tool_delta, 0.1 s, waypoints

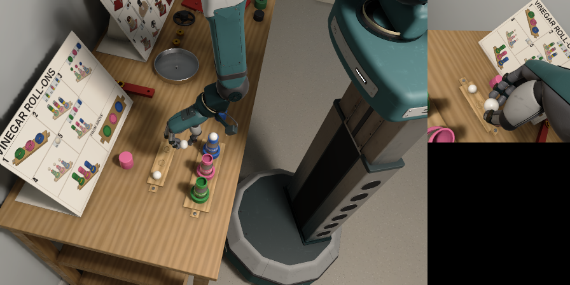R -17 843 543, -1 100 0, -99 -1 -14, 18, tips 15 27 124, 24 61 125, 6 59 125. Base. Camera 987, 7 84 54, 100 -8 0

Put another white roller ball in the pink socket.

R520447499500500495486t501510498i499494498m501497499 B501500500
